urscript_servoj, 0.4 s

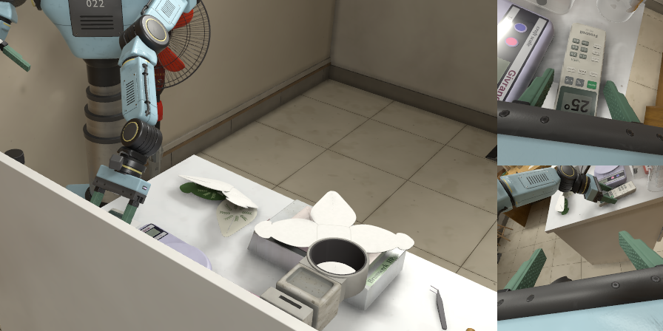R joints 29 23 7 126 -104 100 -3, 427 -183 239, 42 76 -50, 78 -58 -23, 110. L joints 86 -23 136 35 -83 -36 109, 710 38 19, 55 -41 -73, -59 -81 1, 75. Torso joints 183. Camera 1881 173 891, -84 12 -53, 12 99 4
servoj([0.5013, 0.4053, 0.1275, 2.1959, -1.8143, 1.7370, -0.0484]) # right
rq_move(0) # right
servoj([1.5095, -0.4033, 2.3662, 0.6066, -1.4458, -0.6366, 1.8957]) # left
rq_move(81) # left
set_torso([0.183])

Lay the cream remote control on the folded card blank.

servoj([1.5092, -0.4030, 2.3672, 0.6063, -1.4466, -0.6359, 1.8958]) # left
rq_move(174) # left
